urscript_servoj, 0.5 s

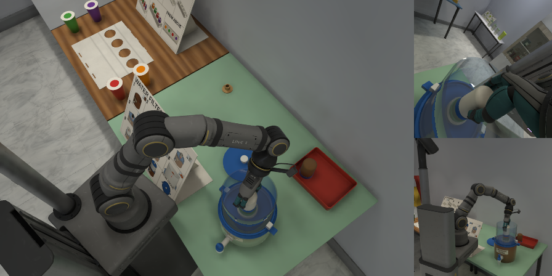R joints 26 31 -14 89 -15 91 147, 312 -278 248, 0 -1 -100, -100 6 0, 43, tips 14 11 105, 17 66 105, 3 67 105. Torso joints 591. Base. Camera 26 -453 1199, 33 37 -87, 65 -75 -7
servoj([0.4611, 0.5460, -0.2379, 1.5531, -0.2544, 1.5864, 2.5693])
rq_move(119)
set_thumb([0.014, 0.011, 0.105])
set_index([0.017, 0.066, 0.105])
set_middle([0.003, 0.067, 0.105])
set_torso([0.591])
set_base([0.000, 0.000, 0.0000])

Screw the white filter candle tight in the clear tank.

servoj([0.4101, 0.7543, -0.6555, 1.3575, 0.4009, 1.8329, 3.0424])
rq_move(165)
set_thumb([0.013, 0.030, 0.101])
set_index([0.017, 0.055, 0.104])
set_middle([0.004, 0.060, 0.104])
set_torso([0.590])
set_base([0.000, 0.000, 0.0001])
